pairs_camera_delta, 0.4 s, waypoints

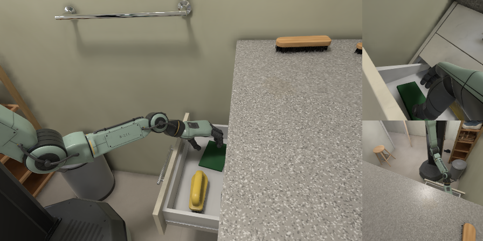R 108 94 943, 38 66 64, 90 -42 -10, 60, tips 19 16 149, 27 96 150, 5 95 150, -16 96 146. Camera 1231, -9 -76 -64

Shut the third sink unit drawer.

position x=-25 y=-66 z=-51 rotation rx=+1.0 ry=+7.3 rz=-1.8 grip=+1 thumb thumb_x=+0 thumb_y=+0 thumb_z=+0 middle middle_x=-1 middle_y=+0 middle_z=+0 ring ring_x=+0 ring_y=+0 ring_z=+0
